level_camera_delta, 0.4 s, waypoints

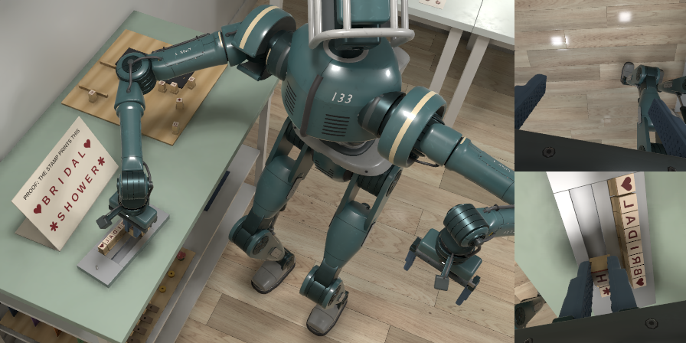R -243 1388 877, -11 99 7, -84 -13 53, 17. L 417 1155 625, 0 100 0, -78 0 63, 110. Base. Camera 1456, 4 79 61, 100 -5 0

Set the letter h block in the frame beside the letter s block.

R501514501500500500483 L500500500 B500500500
